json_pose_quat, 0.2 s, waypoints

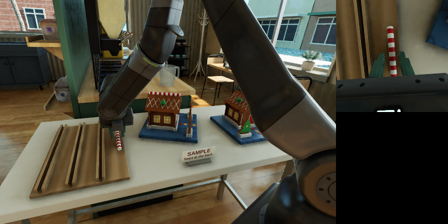R 644 152 53, 38 -14 -92, -34 -94 0, 30. Base. Camera 44 390 429, 71 -57 -41, -61 -79 4
{"arm": {"position": [0.644, 0.152, 0.053], "rotation": [0.036, 0.964, -0.170, 0.202], "gripper": 0.030}, "base": [0.000, 0.000, 0.000]}

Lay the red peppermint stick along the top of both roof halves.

{"arm": {"position": [0.643, 0.152, 0.044]}}
